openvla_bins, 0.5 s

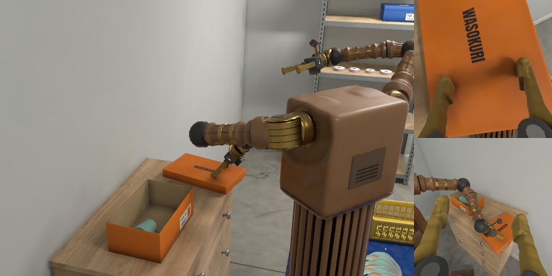R 343 -275 1758, -90 32 -28, -33 -10 94, 100. L 59 138 1901, -52 63 58, 48 -34 81, 100. Camera 1882, 1 -92 -40

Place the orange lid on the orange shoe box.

128 128 128 128 128 128 255 131 123 128 127 127 129 254
